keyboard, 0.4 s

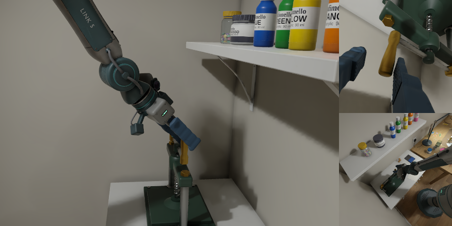R 40 260 803, 61 71 34, -48 0 87, 50. Camera 1328, 1 23 97, 100 -2 0

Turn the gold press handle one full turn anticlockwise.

> d1 s1 q1 x40
